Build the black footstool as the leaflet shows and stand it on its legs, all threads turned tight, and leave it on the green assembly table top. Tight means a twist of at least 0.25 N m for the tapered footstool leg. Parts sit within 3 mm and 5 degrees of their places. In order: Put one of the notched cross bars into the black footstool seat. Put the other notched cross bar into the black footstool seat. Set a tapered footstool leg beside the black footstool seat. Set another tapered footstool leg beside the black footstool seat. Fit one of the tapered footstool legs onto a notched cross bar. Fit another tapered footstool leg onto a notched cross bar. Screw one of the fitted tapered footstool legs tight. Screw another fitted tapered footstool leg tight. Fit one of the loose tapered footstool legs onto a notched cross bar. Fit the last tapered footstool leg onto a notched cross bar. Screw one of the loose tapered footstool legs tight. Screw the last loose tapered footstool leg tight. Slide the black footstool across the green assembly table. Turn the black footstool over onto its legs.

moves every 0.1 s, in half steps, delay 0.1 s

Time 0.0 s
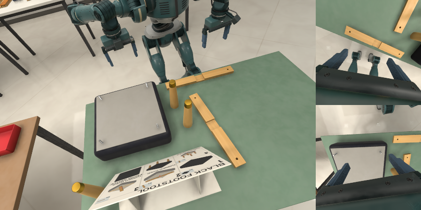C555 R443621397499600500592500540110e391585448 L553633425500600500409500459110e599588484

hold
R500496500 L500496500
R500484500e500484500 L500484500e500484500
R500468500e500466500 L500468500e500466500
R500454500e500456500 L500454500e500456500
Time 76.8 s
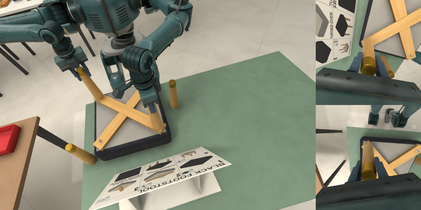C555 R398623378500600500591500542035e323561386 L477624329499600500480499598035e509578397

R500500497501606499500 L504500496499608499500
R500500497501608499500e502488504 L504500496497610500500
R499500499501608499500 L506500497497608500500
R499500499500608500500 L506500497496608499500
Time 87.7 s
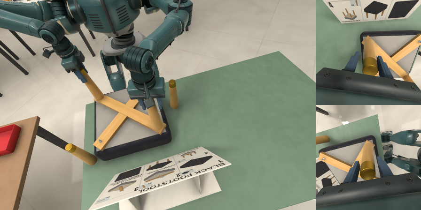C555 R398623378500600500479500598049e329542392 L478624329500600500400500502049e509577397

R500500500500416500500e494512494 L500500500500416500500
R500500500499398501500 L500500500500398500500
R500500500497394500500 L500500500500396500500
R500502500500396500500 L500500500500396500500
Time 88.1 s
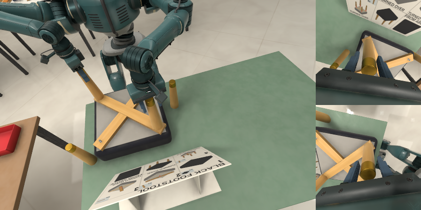C555 R398623378500600500432500574049e328544391 L478624329500600500412500452049e509577397

R500500500500396500500e496516496 L500500500500394500500
R500500500500396500500 L500500500501394501500
R500500500499394501500 L500500500501396501500
R499500499497394500500e496514496 L500500500500396500500
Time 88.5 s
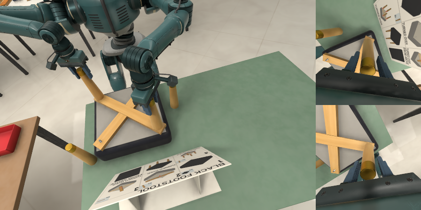C555 R398623378500600500400500504049e326548390 L478624329500600500473500404049e509577397

R500500500500394500500 L500500500501394499500
R500500500500394500500 L500500500500394500500
R500500500500396500500e494514497 L500500500500396500500
R500500500500396500500 L500500500501396501500
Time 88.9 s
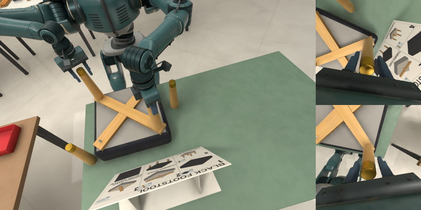C555 R398623378500600500428500431049e325552388 L478624329500600500550500413049e509577397

R500500500499394501500 L500500500501394501500
R499500499497396500500e496510499 L500500500501394499500
R500500500500396500500 L500500500501394499500
R500500500500396500500 L500500500500396500500
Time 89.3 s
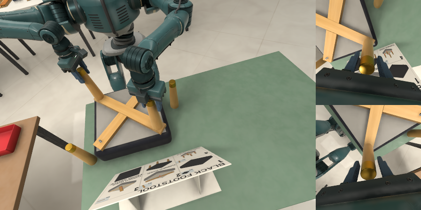C555 R398623378500600500499500400049e324555388 L478624329500600500597500475049e509577397

R500500500500394500500e497512497 L500500500500396500500
R500500500499394501500 L500500500500394500500
R500500500499396501500 L500500500500394500500
R500500500500396500500e499508499 L500502500501394501500
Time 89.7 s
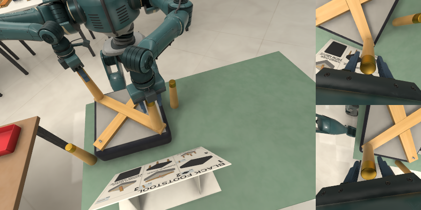C555 R398623378500600500571500429049e324557387 L478623329500600500586500551049e509577397

R500500500500394500500 L500500500501394501500
R500500500500394500500 L500500500501394499500
R500500500500394500500e500508497 L500500500501396499500
R500500500499396501500 L500500500500396500500
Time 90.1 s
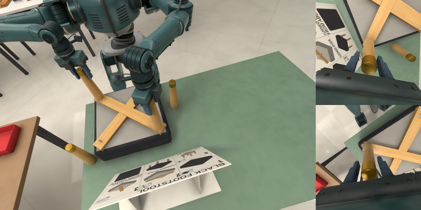C555 R398623378500600500600500501049e323560386 L478624329500600500523500597049e509578397

R500500500499394501500 L501500501501394501500e501510501
R500500500500394500500e499508499 L500500500501396501500
R500500500500402500500 L499500499500402500500
R500500500499440501500 L500498500500438500500
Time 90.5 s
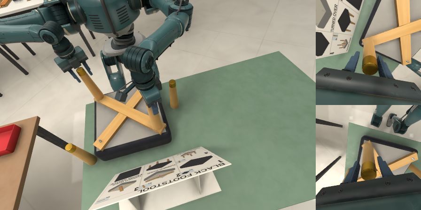C555 R398623378500600500562500578049e323562386 L478624329500600500439500579049e509578397

R499502501499478501500
R500500500
L500500500500500500500
hold
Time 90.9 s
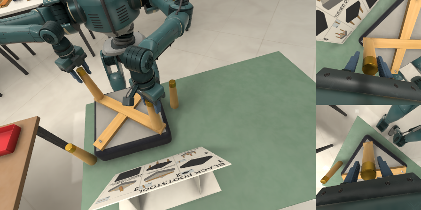C555 R398623378500600500547500588049e323563386 L478624329500600500426500567049e509578397

hold
R500500500500502500460 L500500500500500500460
R500500500500500500460 L500500500500500500460
R500500500500500500460 L500500500500500500460
R500500500500500500460 L501500499499500499461
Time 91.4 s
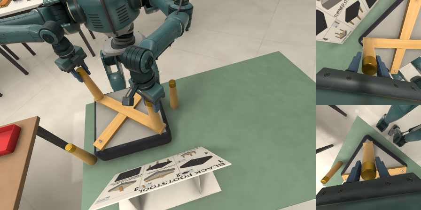C555 R398623378500600500547500588036e323563386 L477624329500600500426499567035e509578397

L504500496
hold
R500500500500508500500 L504500496499508499500
R500500500501544499500 L504500496499544499500
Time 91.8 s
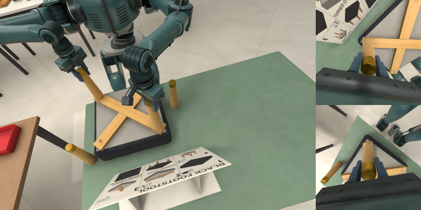C555 R398623378500600500548500588035e323563386 L477624329500600500426500568035e509578397

R500500500501584499500e502490504 L504500496499582499500
R501500499501602499500 L504500496499602499500
R501500499501604499500 L504500496497606500500
R500500497501606499500e500490503 L504500496497606500500
